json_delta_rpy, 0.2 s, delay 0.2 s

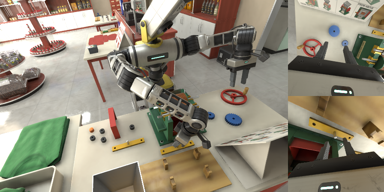R 460 -20 66, -26 -23 -94, 67 -74 -1, 44. L 344 327 233, 20 1 -98, 4 -100 0, 50. Base. Camera 809 -192 661, -77 10 -63, 21 97 -11

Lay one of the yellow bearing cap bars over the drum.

{"right": {"position": {"x": 1.0, "y": 0.5, "z": -13.0}, "grip": 0.31}}
